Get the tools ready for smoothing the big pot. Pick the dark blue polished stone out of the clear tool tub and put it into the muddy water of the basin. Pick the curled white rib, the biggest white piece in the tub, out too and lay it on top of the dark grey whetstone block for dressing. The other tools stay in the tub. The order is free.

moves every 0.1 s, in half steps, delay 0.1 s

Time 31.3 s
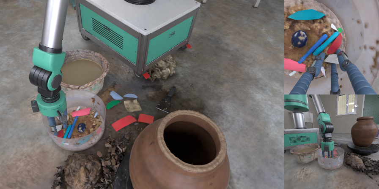C548 R433707378496600496486496401040e468527445

hold
R500500500
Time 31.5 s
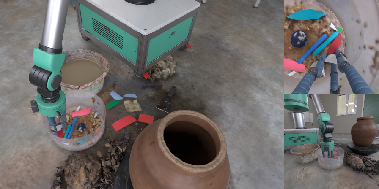C548 R433707378495600496486496401033e468528446

hold
R500500500500500500492
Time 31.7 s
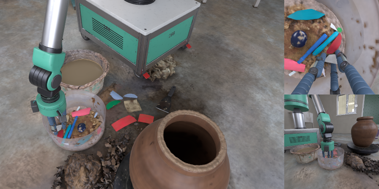C548 R433707378495600496486496401033e468528446

hold
hold
